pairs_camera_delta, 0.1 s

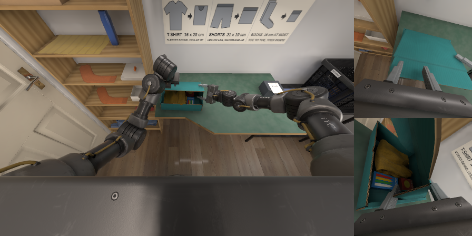R 155 -183 806, -68 -35 65, 3 -89 -45, 71. L -41 -194 675, 3 1 100, 100 4 -3, 50. Base. Head 0 57. Camera 711, 0 -54 -84

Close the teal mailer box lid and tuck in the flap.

R: position x=+0 y=+0 z=+0 | L: position x=+3 y=+5 z=+3 rotation rx=-0.5 ry=+0.0 rz=+0.0 grip=+6 | base forward=+0 left=+0 turn_left=+0.0
